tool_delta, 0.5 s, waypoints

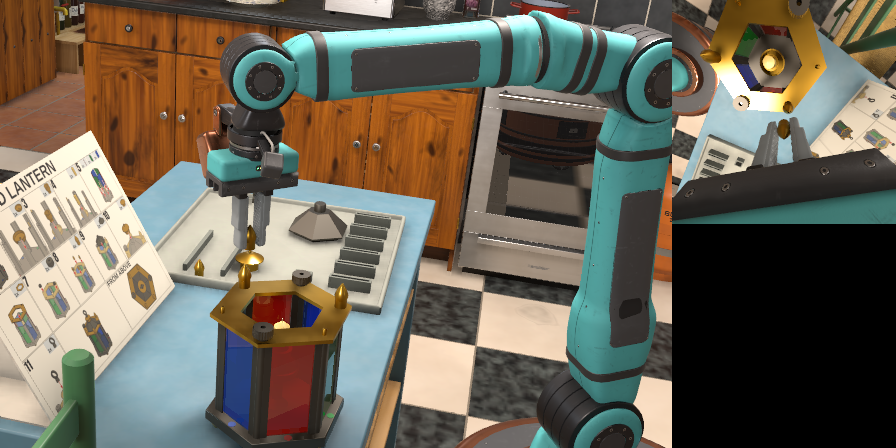R -74 489 1072, 0 100 0, -84 0 -54, 17. Camera 731, 3 39 92, 100 -8 0

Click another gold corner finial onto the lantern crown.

R561568524500500498483
